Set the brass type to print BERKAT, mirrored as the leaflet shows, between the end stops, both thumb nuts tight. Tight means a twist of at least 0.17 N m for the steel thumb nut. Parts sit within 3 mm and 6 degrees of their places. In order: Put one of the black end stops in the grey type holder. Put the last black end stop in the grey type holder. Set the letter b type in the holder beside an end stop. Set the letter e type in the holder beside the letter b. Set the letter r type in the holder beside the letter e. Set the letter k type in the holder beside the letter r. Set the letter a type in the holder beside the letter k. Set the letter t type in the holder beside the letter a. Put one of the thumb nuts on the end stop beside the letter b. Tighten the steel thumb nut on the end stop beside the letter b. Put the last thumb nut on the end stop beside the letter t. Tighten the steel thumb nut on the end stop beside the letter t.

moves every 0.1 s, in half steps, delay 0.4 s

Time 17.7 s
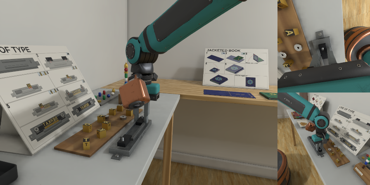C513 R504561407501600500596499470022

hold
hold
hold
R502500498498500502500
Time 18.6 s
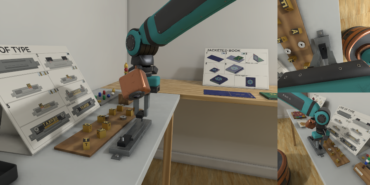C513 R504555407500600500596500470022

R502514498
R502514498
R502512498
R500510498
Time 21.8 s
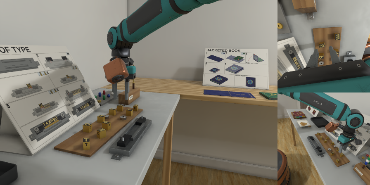C513 R483551443500600499599500483036

R498526500
R498538502
R498540500
R500534498
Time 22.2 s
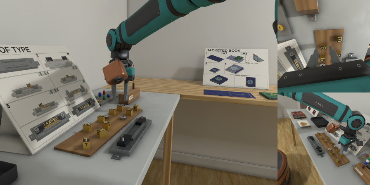C513 R483552444500600500599500484036

R500524498
R502512498
R502504498
hold
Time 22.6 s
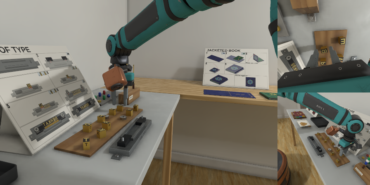C513 R482558444500600500599500484036

R500498498500498502464
hold
hold
R502498498500500500500
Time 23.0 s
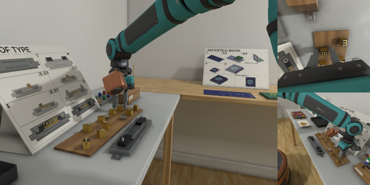C513 R482561444500600500599500484036

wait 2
R502484498
R502468496500504500500
R505448488500522500500
R509436474500546500500
R516440455502582500500
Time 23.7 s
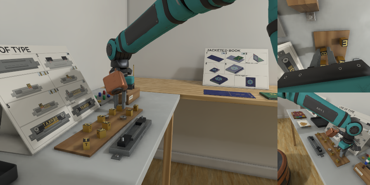C513 R482561444500600500599500484021

R523452441502612500500
R527468431500632500500
R528476427500640502500
R528484425500644502500
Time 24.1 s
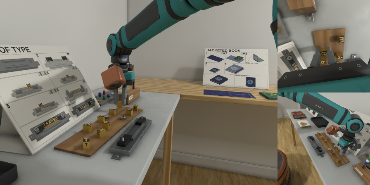C513 R483555443500600500597500475021

R530486424500644502500
R530488424500644500500
R530490424500644500500
R528492425500644500500
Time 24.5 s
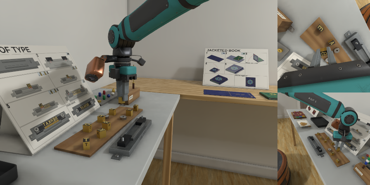C513 R486549434500600500562500421021

R528494425500644500500
R528498425502644500500
R528500425502644500500
R528504427502642500500
